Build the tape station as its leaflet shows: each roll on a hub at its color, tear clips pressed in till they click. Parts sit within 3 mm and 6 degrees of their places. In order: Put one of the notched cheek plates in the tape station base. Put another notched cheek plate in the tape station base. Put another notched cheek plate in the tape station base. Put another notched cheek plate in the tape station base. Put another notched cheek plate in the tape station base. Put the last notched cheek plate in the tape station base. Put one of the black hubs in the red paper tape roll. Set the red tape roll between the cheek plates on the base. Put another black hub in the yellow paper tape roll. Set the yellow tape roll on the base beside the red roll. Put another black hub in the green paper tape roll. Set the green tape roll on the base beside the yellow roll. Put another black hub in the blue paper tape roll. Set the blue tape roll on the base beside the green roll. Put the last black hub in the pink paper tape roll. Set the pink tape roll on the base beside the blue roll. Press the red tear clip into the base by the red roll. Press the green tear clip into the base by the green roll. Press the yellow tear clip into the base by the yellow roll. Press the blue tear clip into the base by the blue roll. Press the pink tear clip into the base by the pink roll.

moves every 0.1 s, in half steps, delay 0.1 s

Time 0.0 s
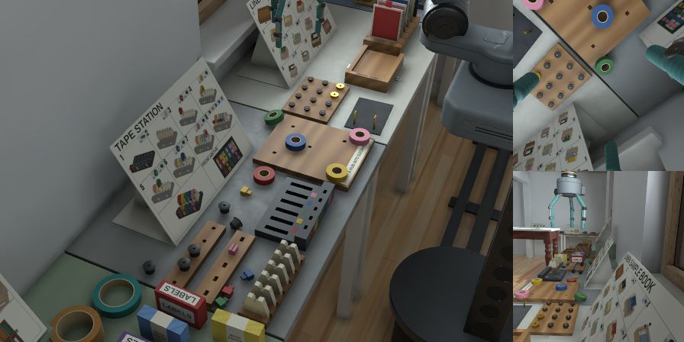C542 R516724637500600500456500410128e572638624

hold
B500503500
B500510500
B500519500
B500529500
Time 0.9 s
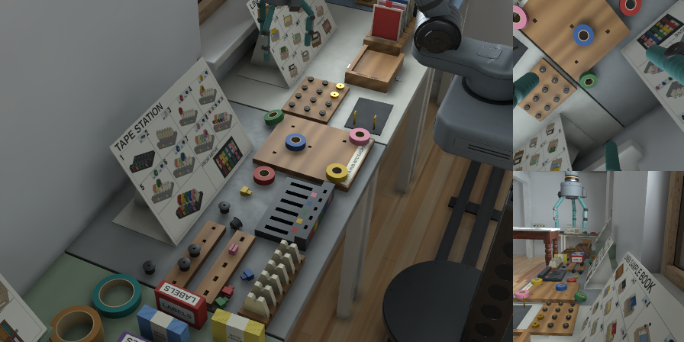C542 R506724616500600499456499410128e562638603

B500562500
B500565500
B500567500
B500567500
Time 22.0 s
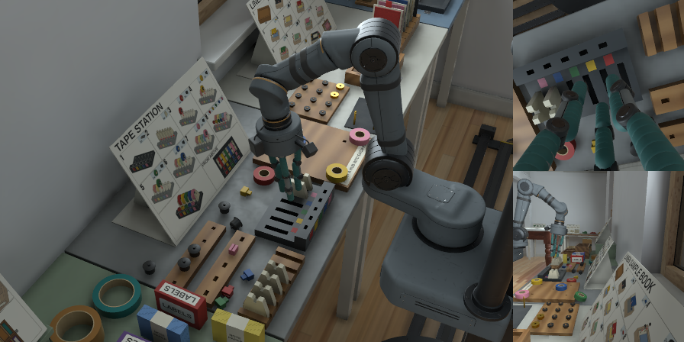C542 R513771535515599498503498400028e553669528

R479500414497466509500
R481500416497466509500
R482500418496468508500
R481500416497468509500
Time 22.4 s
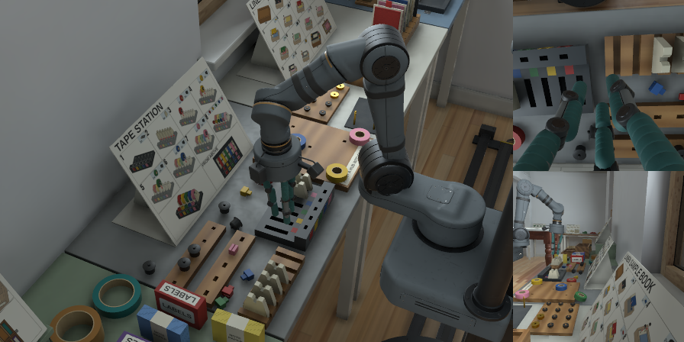C542 R508771514507600500533498405028e553668521

R481504416498466508500
R485526423497468507500
R485548437497474507500
R491554462498486504500
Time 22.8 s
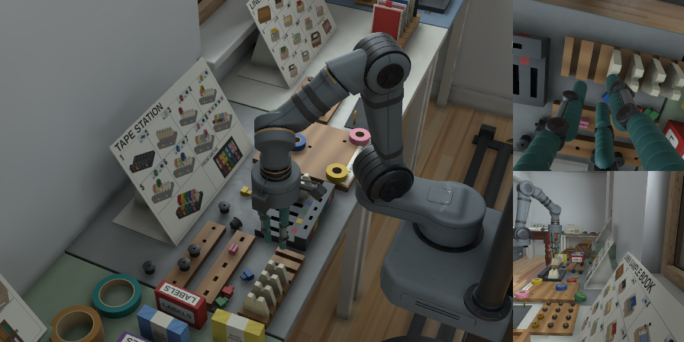C542 R505775499502600501552499415028e548669513

R497546485498494504500
R502526499
hold
R499500503
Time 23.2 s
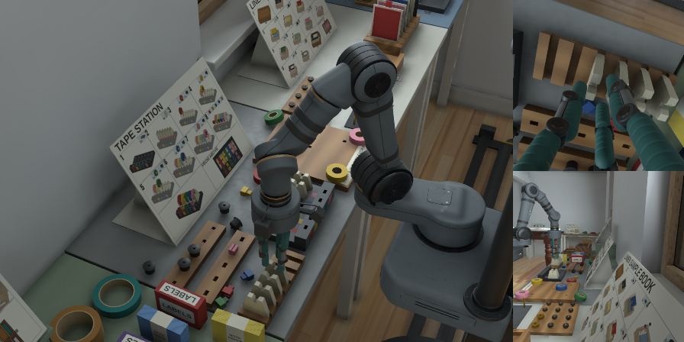C542 R504783495500600500556500417028e545669511

R498500501
hold
hold
R498506501500502500500
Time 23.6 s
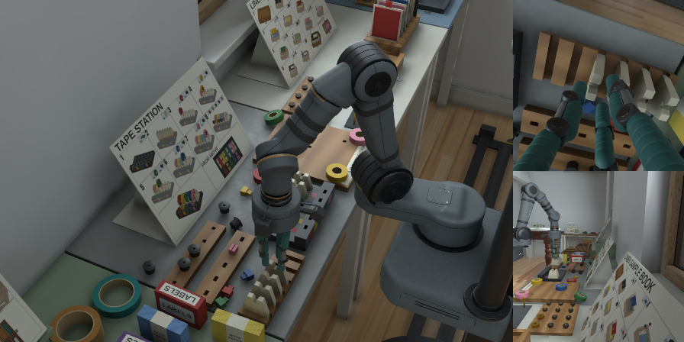C542 R504783495500600500556500417028e545669511

R497514499
R500524500499502498500
R500530500
R500528500
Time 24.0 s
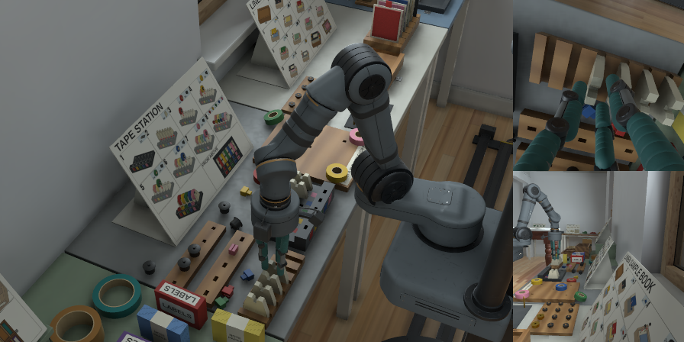C542 R504789496501600500555499416028e541671510

R500522500
R500514500
R501506502
hold
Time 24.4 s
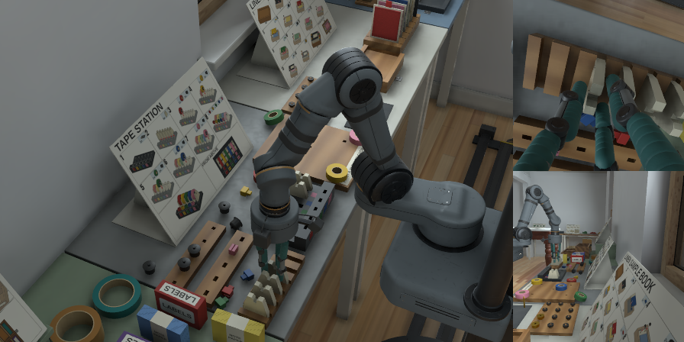C542 R504791496501600500555499416028e538672509

hold
R500500500500500500494
hold
hold
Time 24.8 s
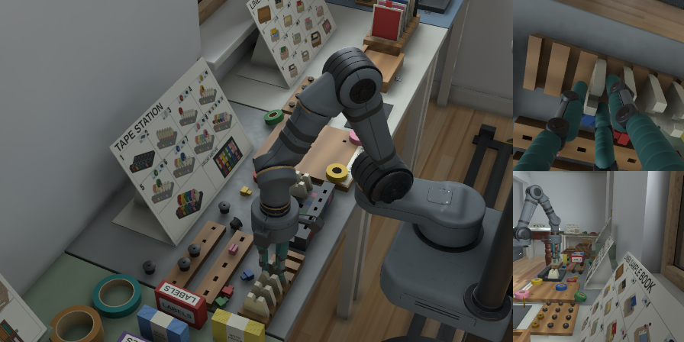C542 R504791496501600499555499416022e538672509

hold
R500500500500500500490
hold
hold
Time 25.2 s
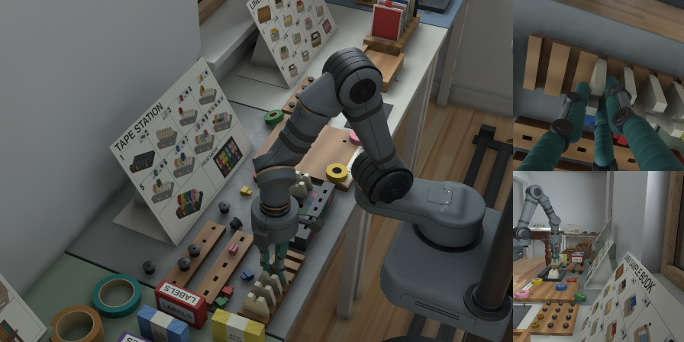C542 R504791496501600499555499416021e538672509

hold
hold
hold
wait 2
R502478499499500503500
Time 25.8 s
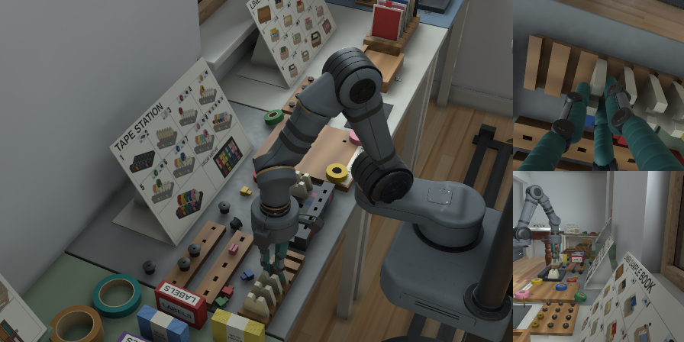C542 R504791496501600500555499416020e538672509

R501456502
R505444521500498500500
R509446548
R513466574
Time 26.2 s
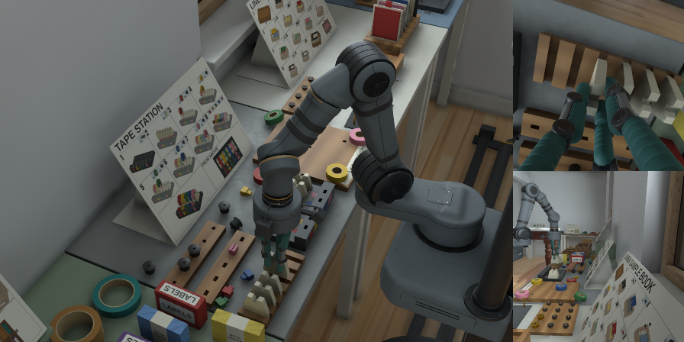C542 R505782499499600499556500417020e549669515

R516488593500498500500
R519500601
R520502603502498499500
R519500601
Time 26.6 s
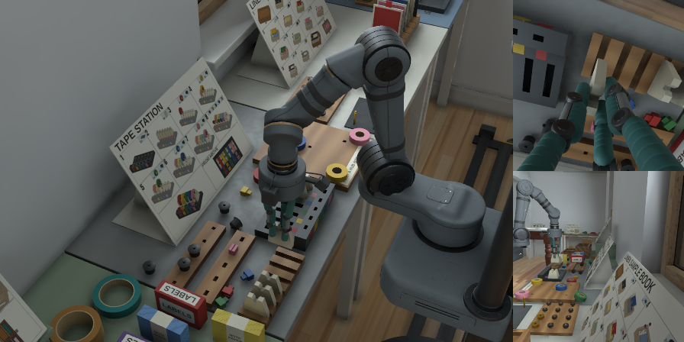C542 R508779519499600499557499418020e555668526

R519498601
R519498601502498499500
R520502598
R519514594503498501500
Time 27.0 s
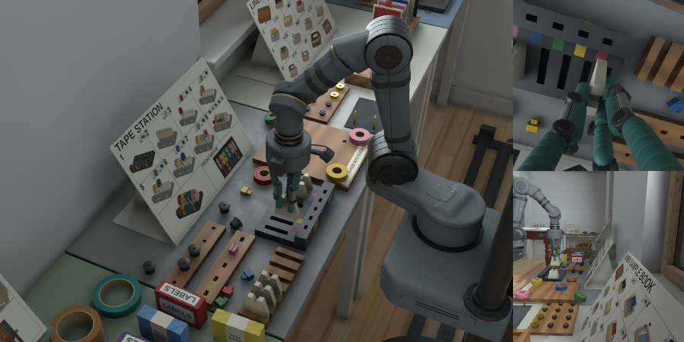C542 R513779544500600499558499419020e558669536

R517526583
R510536554
R503540522
R499526503
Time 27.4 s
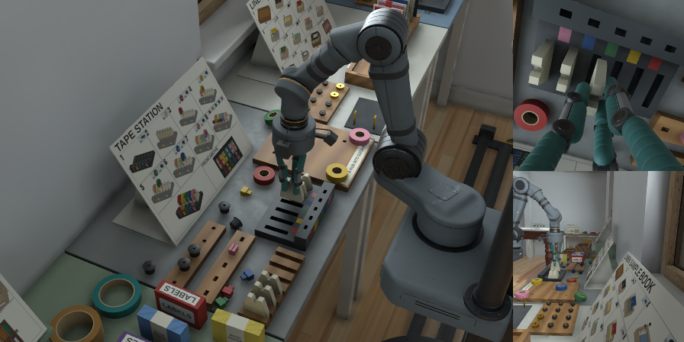C542 R515785557500600499559500419020e554670543

hold
hold
hold
R500502500499500498500
